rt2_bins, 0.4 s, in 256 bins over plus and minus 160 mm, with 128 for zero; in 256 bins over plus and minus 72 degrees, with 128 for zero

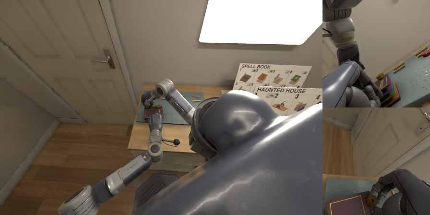R 483 -286 72, 0 1 -100, 98 20 0, 8, tips 13 37 122, 25 62 125, 5 58 123, -9 41 57, -22 41 52. L 374 -281 52, 52 -44 -73, -56 47 -68, 0, tips 21 -44 80, 18 -47 124, 6 -43 74, -10 -40 66, -22 -39 60. Base. Head -41 52. Camera 88 -52 628, 47 -41 -79, -66 -75 0

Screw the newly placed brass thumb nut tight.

0 129 129 128 128 128 51 255 127 122 130 128 130 129 129 129 129 128 129 127 127 129 127 128 128 128 128 128 128 254 128 128 128 128 128 128 128 128 128 128 128 128 128 128 128 128 128 128 128 128
